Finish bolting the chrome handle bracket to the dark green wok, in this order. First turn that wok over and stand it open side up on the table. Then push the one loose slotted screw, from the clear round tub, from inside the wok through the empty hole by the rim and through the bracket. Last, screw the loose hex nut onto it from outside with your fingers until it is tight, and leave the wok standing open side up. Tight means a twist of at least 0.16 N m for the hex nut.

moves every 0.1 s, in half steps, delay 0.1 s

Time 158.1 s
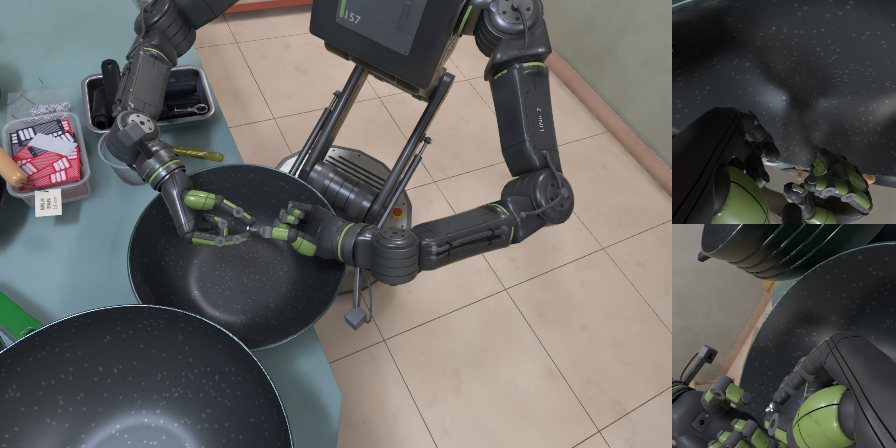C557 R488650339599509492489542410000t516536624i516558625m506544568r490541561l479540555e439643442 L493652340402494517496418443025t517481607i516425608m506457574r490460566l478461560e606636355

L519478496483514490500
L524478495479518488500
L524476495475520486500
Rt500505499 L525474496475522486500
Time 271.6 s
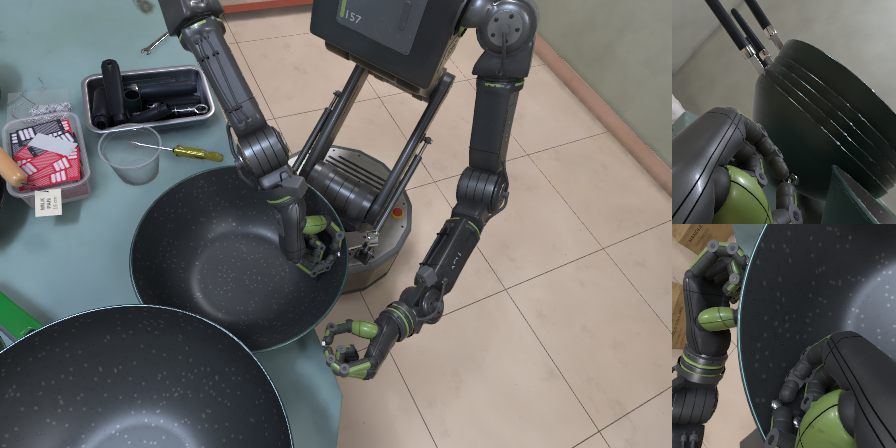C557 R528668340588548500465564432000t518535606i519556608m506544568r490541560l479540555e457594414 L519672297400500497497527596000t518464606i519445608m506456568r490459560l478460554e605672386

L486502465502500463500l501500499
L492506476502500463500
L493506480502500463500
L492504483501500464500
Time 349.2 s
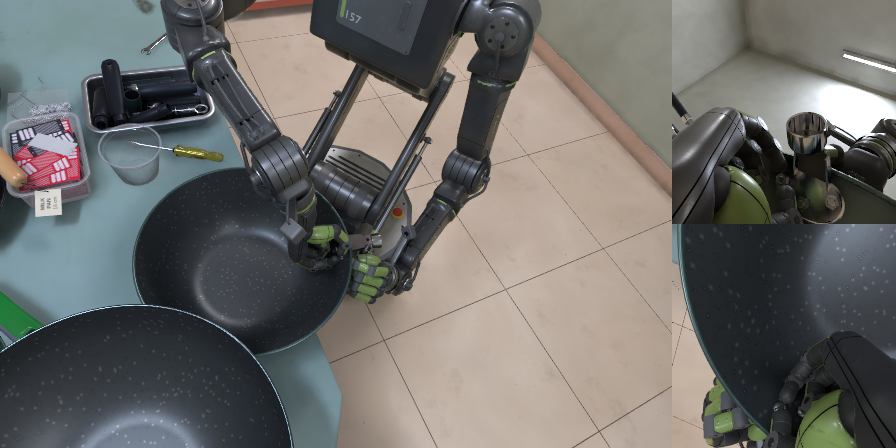C557 R530667339587549499452585477001t518534606i519555608m506544567r490541560l479541554e461614411 L528668337410457504471566569005t517467606i519438607m507455574r491459566l479461560e603682407

Lt501502501i499499501m500501500
Li498499501
Lt501496500i499505500
Lt500495500i500505500
Li501505500
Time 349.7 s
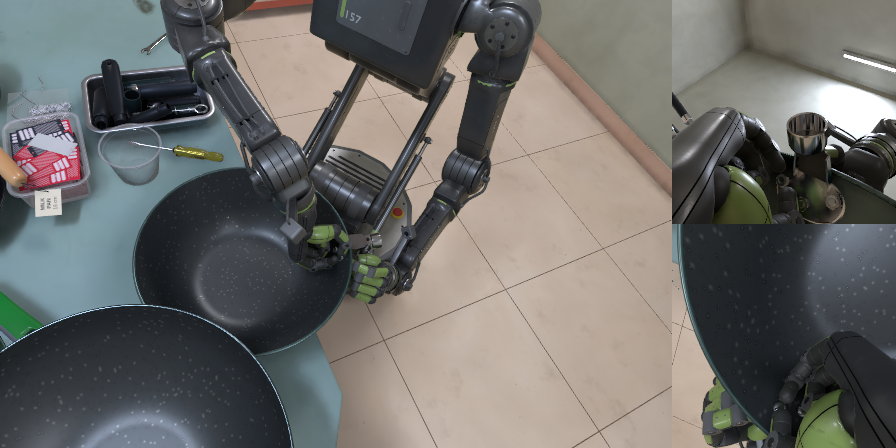C557 R530667339587549499452585477001t518534606i519555608m506544567r490541560l478541554e461614411 L528668337410457504471566569006t518468606i518438608m507456574r491459566l479461560e603682407

Li501505500
Lt500502499i500502499
Lt500500498i500502498m500501497r499500497l500500498
Lm500500497
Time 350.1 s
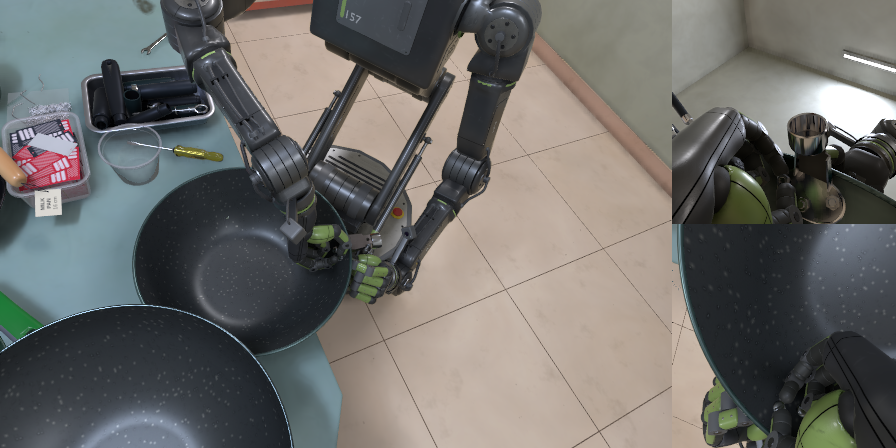C557 R530667339587549499452585477001t518534606i519555608m506544567r490541560l479541554e461614411 L528668337410457504471566569001t517465607i519443608m507456574r491459566l479461560e603682407

Lt500497499i500503498m500500497r500500497l501500497
Lm500500497r500500497
Lm500500497l501499498
Lm500500497r500500497l500500498
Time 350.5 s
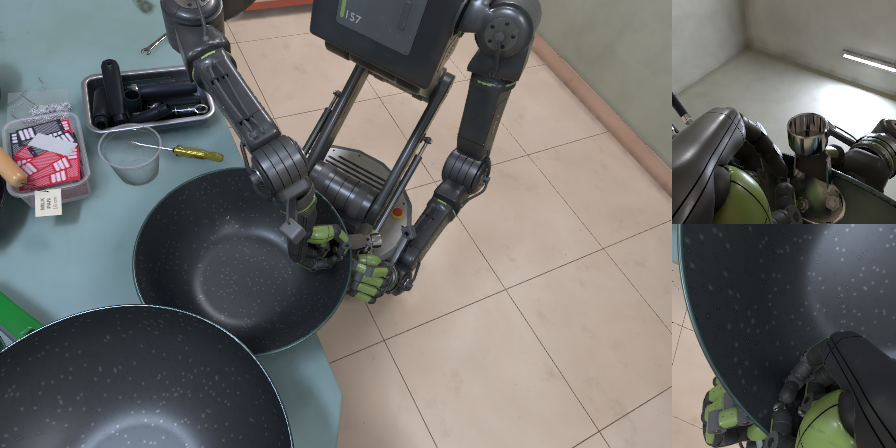C557 R530667339587549499452585477001t518534606i519555608m506544567r490541560l479541554e461614411 L528668337410457504471566569000t517465605i519443607m507456569r490459562l479460556e603682407

Lr500499498l500500498
Lm500500498r500499498l500499498
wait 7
Lm500500501r500500501l500500501
Lt500501500i500497500m500500502r500500502
Lt500502500i500495500m500500503r500500503l500500502
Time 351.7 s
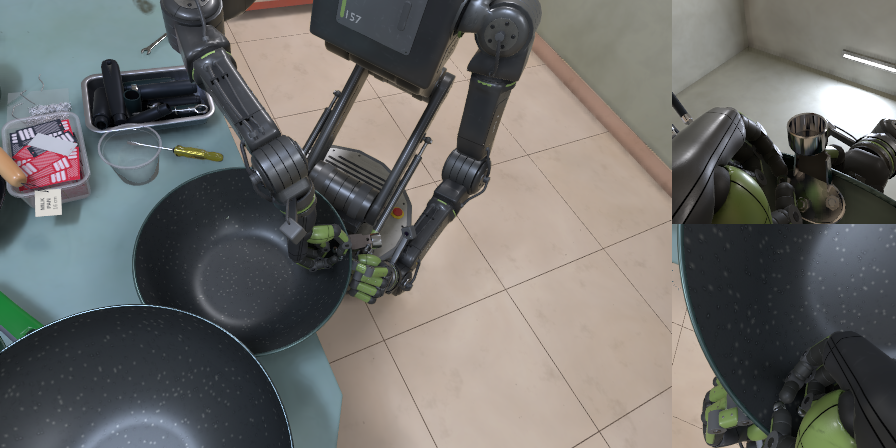C557 R530667339587549499452585477001t518534606i519555608m506544567r490541560l479541554e461614411 L528668337410457504471566569000t517465605i519443607m507456567r490459560l478459554e603682407

Lm500500503l501501502
Lt501502500r500501502l501501502
Lm500500502r500501502
Lm500500502l500500501
Lt501499500i500502500l500500501
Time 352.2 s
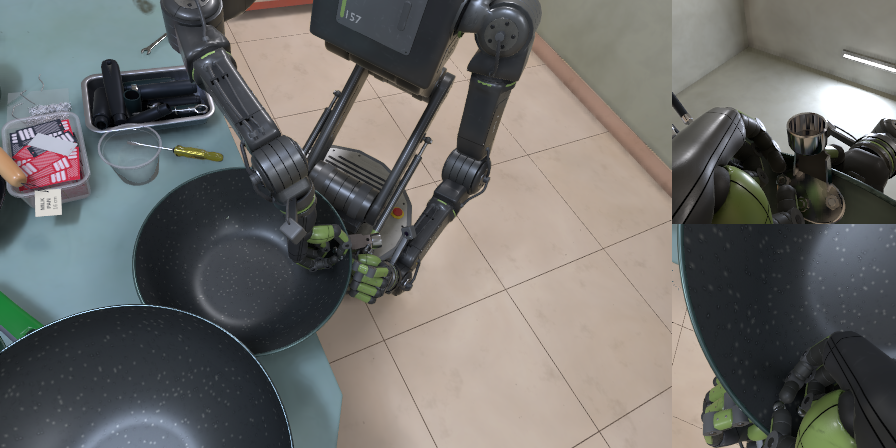C557 R530667339587549499452585477001t518534606i519555608m506544567r490541560l479541554e461614411 L528668337410457504471566569005t518467605i519438607m507456571r490460563l479460557e603682407

Lt500497499i500505499m500500501r500500501l500500501
Lt500494499i501508499m500500501l500500501
Lt499494499i501507499r500500501
hold
Lm500500501
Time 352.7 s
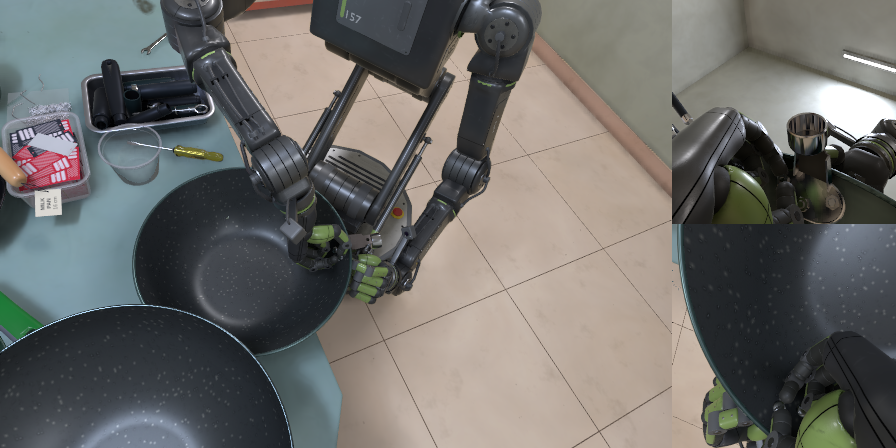C557 R530667339587549499452585477001t518534606i519555608m506544567r490541560l478541554e461614411 L528668337410457504471566569000t518464605i519444607m507456572r490460564l478460558e603682407

Lt499496498r500500501l500500501
hold
Lt498496498i501504498
Rt499502498r500501499 Li502504498
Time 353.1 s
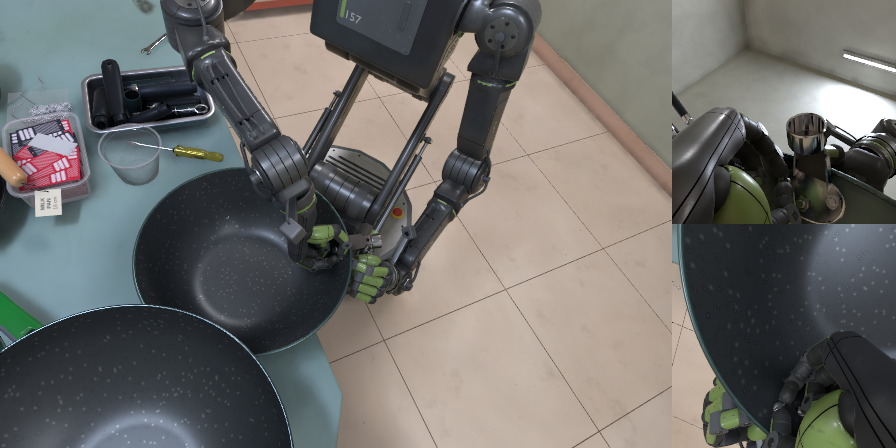C557 R530667339587549499452585477001t518533606i519555607m506544567r490541560l479541554e461614411 L528668337410457504471566569000t517464605i519444607m507456573r490460565l478460559e603682407

hold
hold
Lt499500500i501499500
Lt499501500i502496500
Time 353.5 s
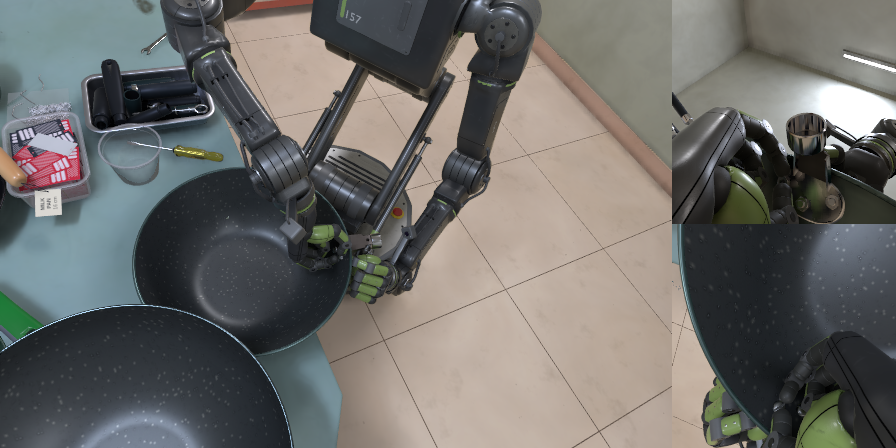C557 R530667339587549499452585477001t517534606i519554607m506544567r490542559l479541553e461614411 L528668337410457504471566569000t515464605i521445607m507456573r490460566l478460559e603682407

Lt498502500i502495500
Lt499503500
Lt502502500i498497500
Lt504501500i496498500
